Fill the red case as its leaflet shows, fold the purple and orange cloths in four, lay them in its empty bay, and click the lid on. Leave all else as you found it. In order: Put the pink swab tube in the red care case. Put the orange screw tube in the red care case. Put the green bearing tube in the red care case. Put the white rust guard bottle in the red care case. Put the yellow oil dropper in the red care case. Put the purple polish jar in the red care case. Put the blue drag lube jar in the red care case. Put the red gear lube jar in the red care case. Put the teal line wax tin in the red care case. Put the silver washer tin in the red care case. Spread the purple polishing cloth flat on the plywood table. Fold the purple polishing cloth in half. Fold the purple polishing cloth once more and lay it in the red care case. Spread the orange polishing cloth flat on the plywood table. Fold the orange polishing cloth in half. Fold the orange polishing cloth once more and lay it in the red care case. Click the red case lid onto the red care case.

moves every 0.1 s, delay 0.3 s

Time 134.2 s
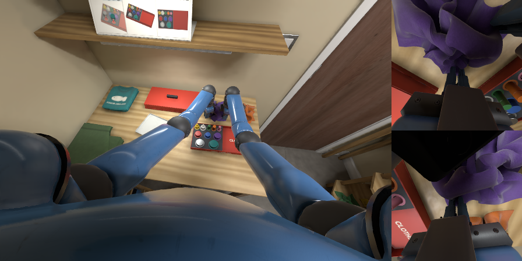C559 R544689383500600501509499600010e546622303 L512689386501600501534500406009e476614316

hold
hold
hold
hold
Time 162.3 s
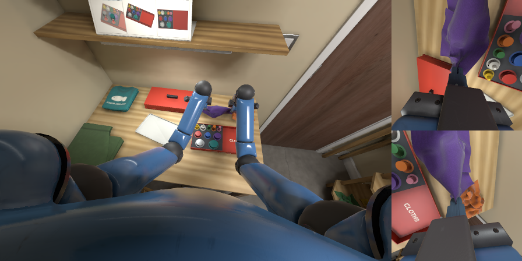C560 R551660375504594534513466593002e548639283 L505660382505594534486534407003e467635297

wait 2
L500499499501500500500
R500499498502500499500 L499498498503500500500
R500497497505500499500 L498497497505500499500
R500494495508500499500 L498495495507500499500
R501493493510500499500 L497494493510500499500
R501492491513500498500 L496492492513500498500
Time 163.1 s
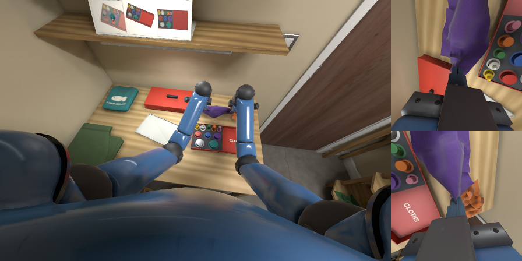C560 R551660375505593536513464592002e548640281 L505659381505593536487537408003e466637295

R502491490514500498500 L495491492514500498500
R501491491513500498500 L495491492513500498500
R501493493511500498500 L496493493511500499500
R501495495508500499500 L498495495508500499500
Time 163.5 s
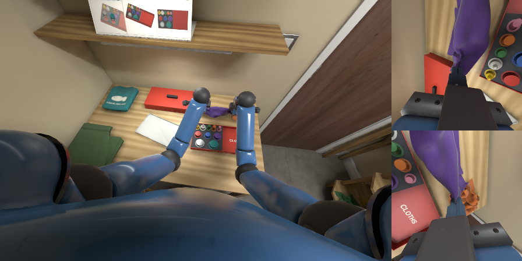C560 R551657372507586551512449585002e548645270 L503656378508586551488552415003e462643285

R501497497505500500500 L499497497505500499500
R500498499503500500500 L499498499
hold
hold
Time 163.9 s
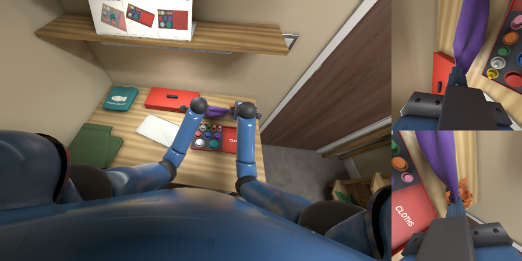C559 R552654369509577563511437577002e548648263 L502654376509577563489563423003e459646279

hold
L500500500
R500498499 L500498500
R500494499e500494500 L500494500e500494499
